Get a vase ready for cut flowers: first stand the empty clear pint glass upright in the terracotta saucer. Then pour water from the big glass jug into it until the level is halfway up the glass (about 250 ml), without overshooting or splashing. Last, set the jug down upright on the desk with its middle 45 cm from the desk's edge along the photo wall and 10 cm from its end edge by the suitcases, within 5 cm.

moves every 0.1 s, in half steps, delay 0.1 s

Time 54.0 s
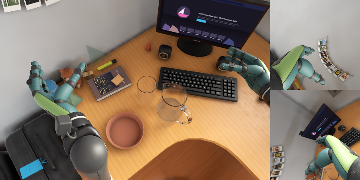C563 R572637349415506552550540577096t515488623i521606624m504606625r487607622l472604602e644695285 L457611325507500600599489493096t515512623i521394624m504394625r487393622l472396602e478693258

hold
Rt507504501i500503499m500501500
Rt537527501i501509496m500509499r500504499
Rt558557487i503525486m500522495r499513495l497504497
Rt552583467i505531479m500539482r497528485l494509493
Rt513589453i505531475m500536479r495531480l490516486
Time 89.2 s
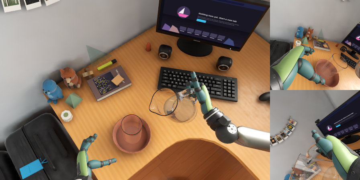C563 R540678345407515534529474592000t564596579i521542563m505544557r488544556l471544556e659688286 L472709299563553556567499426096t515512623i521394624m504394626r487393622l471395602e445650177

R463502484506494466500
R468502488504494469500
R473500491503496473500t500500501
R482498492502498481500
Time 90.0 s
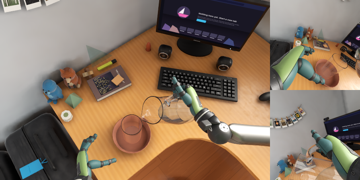C563 R530680341413539531515461591000t566595580i521542563m505544557r488544556l471543557e653683297 L472709298563553556567499426096t515512623i521394624m504394626r487393622l471395602e445650177

hold
R502496501499500493500
hold
hold
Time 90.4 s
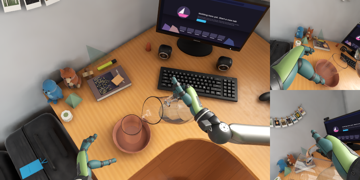C563 R530681341414540531515461591000t566595580i521542563m505544557r488544556l471543557e653682298 L472709298563553556567499426096t515512623i521394624m504394626r487393622l471395602e445650177

R501494498
hold
hold
hold
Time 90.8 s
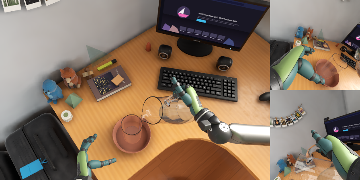C563 R530680341414540531515461591000t566595580i521542563m505544557r488544556l471543557e652682298 L472709298563553556567499426096t515512623i521394624m504394626r487393622l471395602e445650177

hold
hold
hold
hold
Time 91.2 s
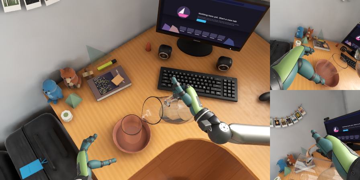C563 R530680341414540531515461591000t566595580i521542563m505544557r488544556l471543557e652682298 L472709298563553556567499426096t515512623i521394624m504394626r487393622l471395602e445650177

hold
hold
hold
hold
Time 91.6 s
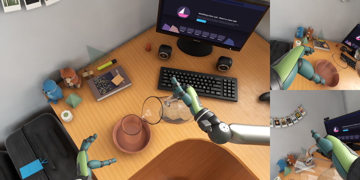C563 R530680341414540531515461591000t566595580i521542563m505544557r488544556l471543557e652682298 L472709298563553556567499426096t515512623i521394624m504394626r487393622l471395602e445650177

hold
hold
hold
hold
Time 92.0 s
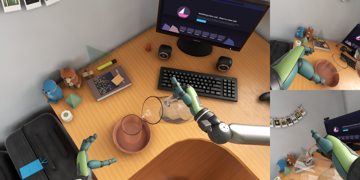C563 R530680341414540531515461591000t566595580i521542563m505544557r488544556l471543557e652682298 L472709298563553556567499426096t515512623i521394624m504394626r487393622l471395602e445650177

hold
hold
hold
hold
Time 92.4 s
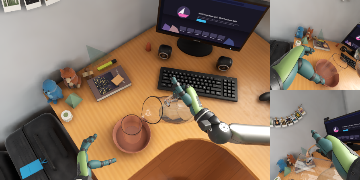C563 R530680341414540531515461591000t566595580i521542563m505544557r488544556l471543557e652682298 L472709298563553556567499426096t515512623i521394624m504394626r487393622l471395602e445650177

hold
hold
hold
hold
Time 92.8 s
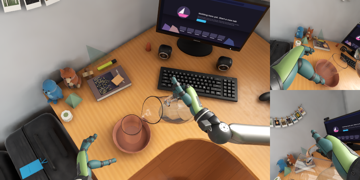C563 R530680341414540531515461591000t566595580i521542563m505544557r488544556l471543557e652682298 L472709298563553556567499426096t515512623i521394624m504394626r487393622l471395602e445650177

hold
hold
hold
hold
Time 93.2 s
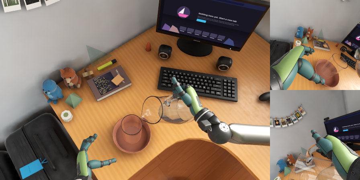C563 R530680341414540531515461591000t566595580i521542563m505544557r488544556l471543557e652682298 L472709298563553556567499426096t515512623i521394624m504394626r487393622l471395602e445650177

hold
hold
hold
hold
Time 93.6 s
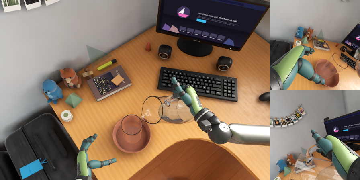C563 R530680341414540531515461591000t566595580i521542563m505544557r488544556l471543557e652682298 L472709298563553556567499426096t515512623i521394624m504394626r488393622l471395602e445650177

hold
hold
hold
hold
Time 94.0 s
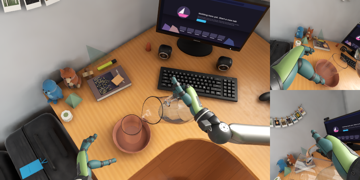C563 R530680341414540531515461591000t566595580i521542563m505544557r488544556l471543557e652682298 L472709298563553556567499426096t515512623i521394624m504394626r487393622l471395602e445650177

hold
hold
hold
hold
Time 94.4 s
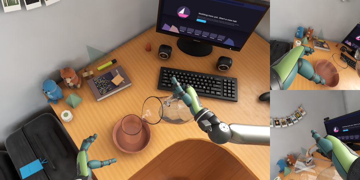C563 R530680341414540531515461591000t566595580i521542563m505544557r488544556l471543557e652682298 L472709298563553556567499426096t515512623i521394624m504394626r487393622l471395602e445650177

hold
hold
hold
hold
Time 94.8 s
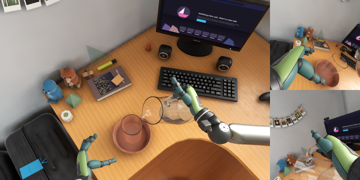C563 R530680341414540531515461591000t566595580i521542563m505544557r488544556l471543557e652682298 L472709298563553556567499426096t515512623i521394624m504394626r487393622l471395602e445650177

hold
hold
hold
hold
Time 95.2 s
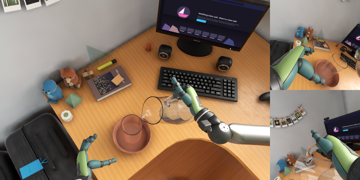C563 R530680341414540531515461591000t566595580i521542563m505544557r488544556l471543557e652682298 L472709298563553556567499426096t515512623i521394624m504394626r487393622l471395602e445650177

hold
hold
hold
hold
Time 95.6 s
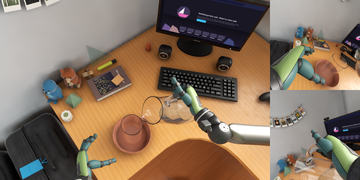C563 R530680341414540531515461591000t566595580i521542563m505544557r488544556l471543557e652682298 L472709298563553556567499426096t515512623i521394624m504394626r488393622l471395602e445650177

hold
hold
hold
hold
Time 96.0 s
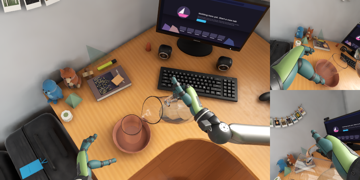C563 R530680341414540531515461591000t566595580i521542563m505544557r488544556l471543557e652682298 L472709298563553556567499426096t515512623i521394624m504394626r487393622l471395602e445650177

hold
hold
hold
hold
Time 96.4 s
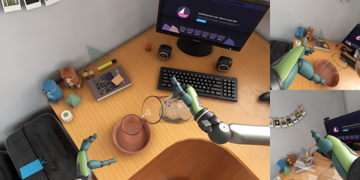C563 R530680341414540531515461591000t566595580i521542563m505544557r488544556l471543557e652682298 L472709298563553556567499426096t515512623i521394624m504394626r487393622l471395602e445650177

hold
hold
hold
hold
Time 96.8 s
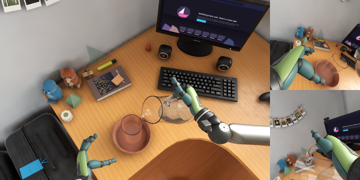C563 R530680341414540531515461591000t566595580i521542563m505544557r488544556l471543557e652682298 L472709298563553556567499426096t515512623i521394624m504394626r487393622l471395602e445650177

hold
hold
hold
hold
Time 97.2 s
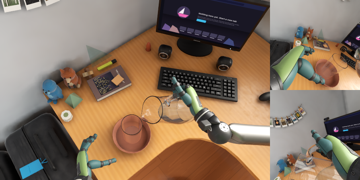C563 R530680341414540531515461591000t566595580i521542563m505544557r488544556l471543557e652682298 L472709298563553556567499426096t515512623i521394624m504394626r487393622l471395602e445650177

hold
hold
hold
hold
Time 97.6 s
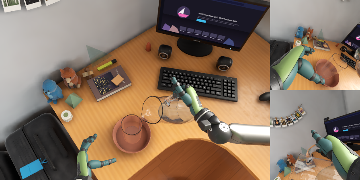C563 R530680341414540531515461591000t566595580i521542563m505544557r488544556l471543557e652682298 L472709298563553556567499426096t515512623i521394624m504394626r487393622l471395602e445650177

hold
hold
hold
hold
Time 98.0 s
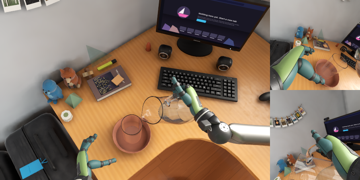C563 R530680341414540531515461591000t566595580i521542563m505544557r488544556l471543557e652682298 L472709298563553556567499426096t515512623i521394624m504394626r487393622l471395602e445650177

hold
hold
hold
hold
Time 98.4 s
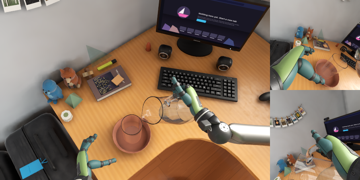C563 R530680341414540531515461591000t566595580i521542563m505544557r488544556l471543557e652682298 L472709298563553556567499426096t515512623i521394624m504394626r487393622l471395602e445650177

hold
hold
hold
hold
